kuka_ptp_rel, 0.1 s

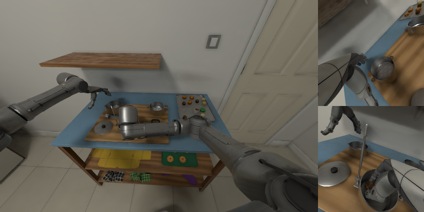R joints 58 21 -66 108 23 -93 108, 622 80 46, 6 32 -95, 96 -27 -3, 13, tips 15 29 135, 17 70 136, 7 48 71, -11 45 64. L joints 70 49 -59 76 79 -56 5, 820 228 115, 1 -1 -100, -82 57 -1, 104, tips 6 32 120, 25 -134 120, 7 -133 121, -11 -135 117. Torso joints 642. Base. Head -14 38. Camera 141 -19 553, 76 -19 -62, -24 -97 0

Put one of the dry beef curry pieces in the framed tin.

R: PTP_REL {A1 0.78, A2 0.01, A3 1.02, A4 0.66, A5 1.00, A6 -1.23, A7 -0.30}
R: GRIP(14.3)
R: SET_index({index_x 0.0, index_y 0.9, index_z 0.3})
